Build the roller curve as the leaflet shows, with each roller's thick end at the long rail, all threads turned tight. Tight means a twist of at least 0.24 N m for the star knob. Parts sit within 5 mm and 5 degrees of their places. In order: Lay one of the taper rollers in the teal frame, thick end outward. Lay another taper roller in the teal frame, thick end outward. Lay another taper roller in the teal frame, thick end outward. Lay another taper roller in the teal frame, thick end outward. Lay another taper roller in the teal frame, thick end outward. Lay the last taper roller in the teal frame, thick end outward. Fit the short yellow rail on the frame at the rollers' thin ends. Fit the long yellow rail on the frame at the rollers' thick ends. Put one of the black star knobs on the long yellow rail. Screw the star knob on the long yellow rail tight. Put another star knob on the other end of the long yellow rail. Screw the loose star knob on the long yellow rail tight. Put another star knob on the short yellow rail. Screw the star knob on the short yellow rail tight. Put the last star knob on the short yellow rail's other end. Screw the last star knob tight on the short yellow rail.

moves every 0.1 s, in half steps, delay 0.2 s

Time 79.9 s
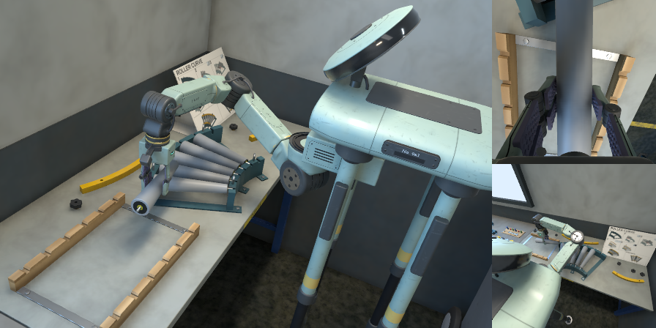C532 R470685510501600498591498458043e521637584

R558498631501570496500
R557498628501568498500
R557498628501568498500
R557498628501568496500
R558498631501570496500
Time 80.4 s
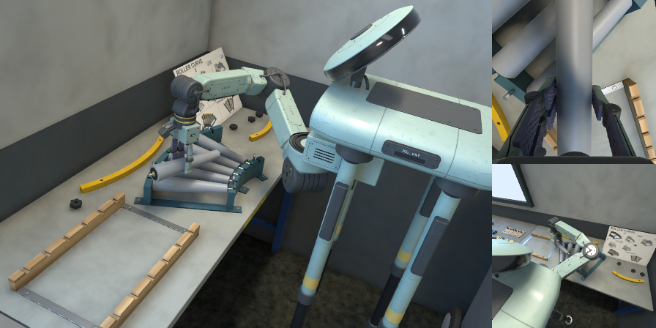C532 R483685539501600498557497418043e554636598

R557498628501568496500
R557498628501568496500
R557498628503568497500
R557498628503568497500
R557498630503568497500
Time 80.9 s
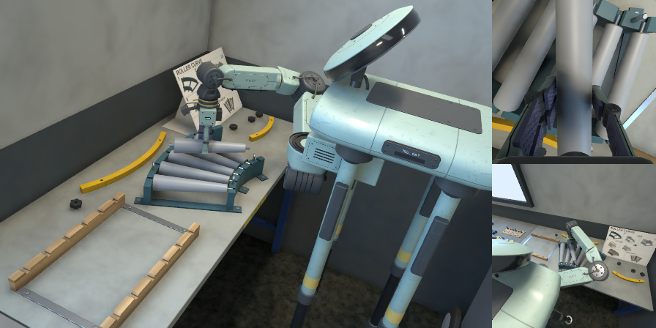C532 R497685572503600496500496400043e584637599

R557498630502568499500
R556504626503566497500
R552514617503560497500
R540540593503548497500
R528564564502534499500
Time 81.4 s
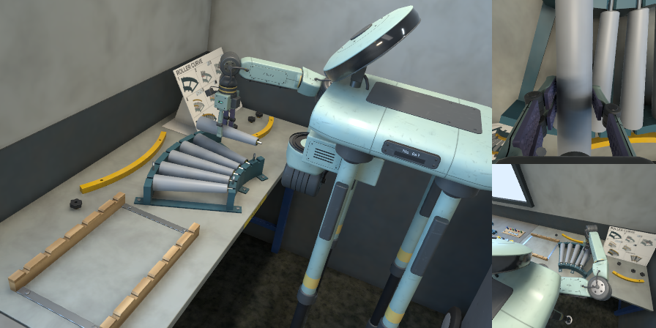C532 R512686604504600496443499418043e599637595

R512566530
R504550509500506500500
R498524499
hold
hold
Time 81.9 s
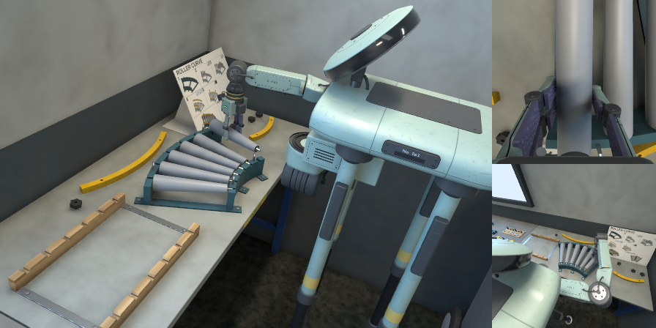C532 R517700616504600496427500432043e602642596

hold
R500502500
R500506500
R500516500
R500522500
R501526498
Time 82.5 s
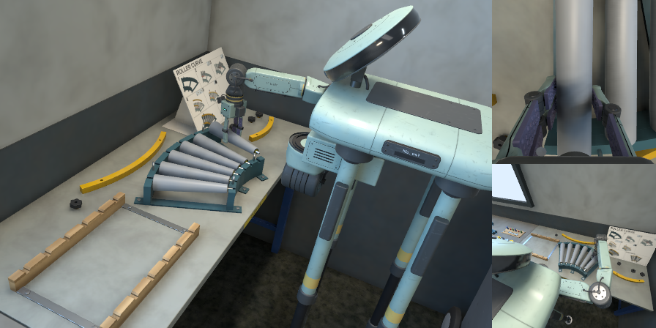C532 R517702616504600496427500431043e602643596

R501524498
R500518500
R500512500
hold
hold
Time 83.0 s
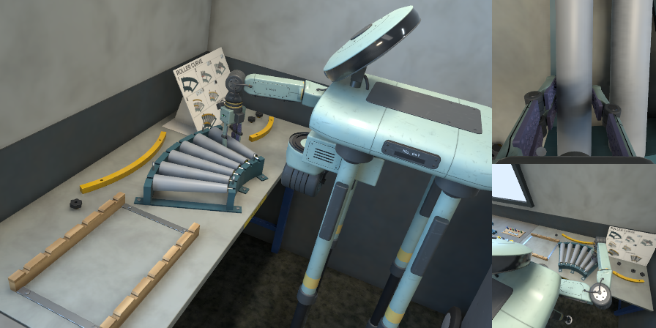C532 R517708616504600496427500431043e602646597

R500498500
hold
R500500500500500500510
R500500500500500500509
hold
hold
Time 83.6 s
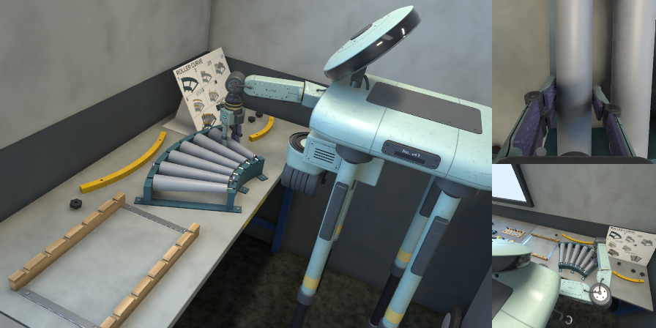C532 R517708616504600496427500431050e602646597

hold
hold
R500484500
R500462500500500500494
R501432504500502500500
R507412510500506500500
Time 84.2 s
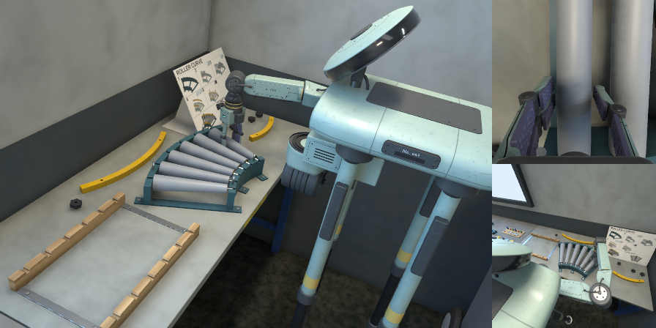C532 R517705616504600496427500431052e602644597

R522422533502516501500
R537448558502530501500
R553478584502544501500
R566492604502554499500
R574500614504558499500
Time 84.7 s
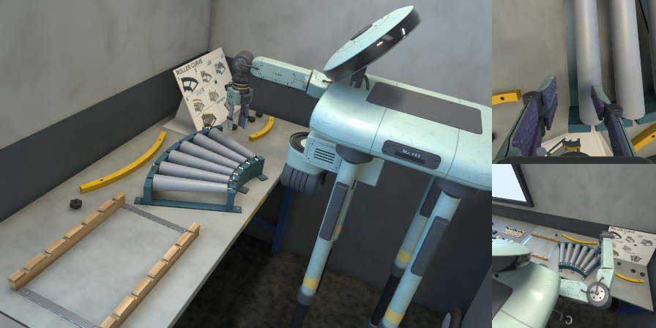C532 R523690626503600497415500447046e605638593

R572502614504560499500
R572502614504560499500
R572500614504560499500
R572502614504558501500
R572504614504558501500
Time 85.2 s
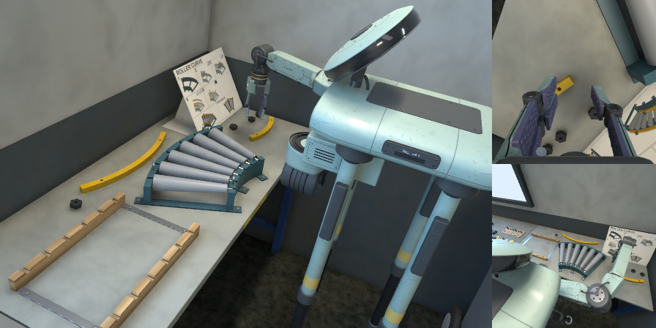C532 R544689658501600498400501501046e605639594

R568516606504554499500
R554530588504546499500
R536558562504532499500
R521578537504518499500
R508574515
